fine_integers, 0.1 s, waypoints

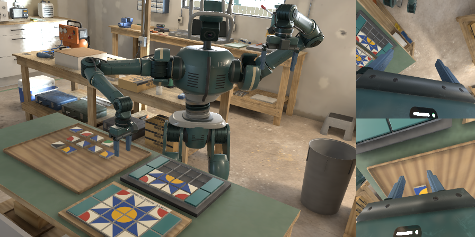R 358 -362 64, -1 0 -100, 79 -62 0, 57. L 349 242 458, 1 0 -100, 0 100 0, 110. Base. Camera 1681 -238 750, -93 7 -37, 5 100 7
35835,-36206,6435,-28256,-13726,87,5720,34910,24162,45798,-9,31285,11,11000,0,0,0

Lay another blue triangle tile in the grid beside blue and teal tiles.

32112,-40983,6384,-28342,-13706,139,5720,34992,24170,45803,-8,31402,-1,11000,32,11,7
